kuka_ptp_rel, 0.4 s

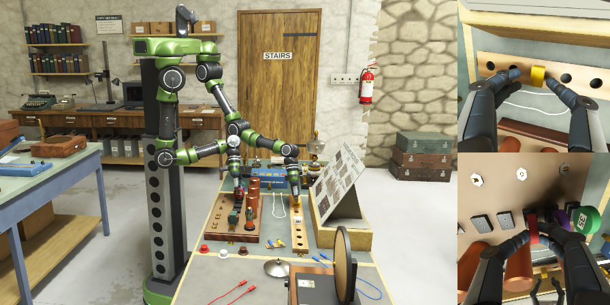R joints -31 -14 118 -36 -106 -76, 367 -113 115, 12 14 -98, -19 97 11, 7, tips 0 -12 143, 12 12 146, -12 12 146. L joints -24 31 55 20 -62 117, 644 -26 79, 12 22 -97, 24 -95 -19, 39, tips 0 29 145, 12 -28 147, -12 -27 146. Torso joints 730. Base. Camera 879 -1680 801, -32 90 -29, 94 34 -1

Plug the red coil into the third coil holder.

R: PTP_REL {A1 0.11, A2 -0.21, A3 -2.09, A4 0.38, A5 1.91, A6 1.27}
R: GRIP(0.0)
R: SET_thumb({thumb_x 0.0, thumb_y -1.3, thumb_z 1.7})
L: PTP_REL {A1 0.02, A2 0.19, A3 -0.36, A4 0.04, A5 0.11, A6 -0.07}
L: GRIP(39.3)
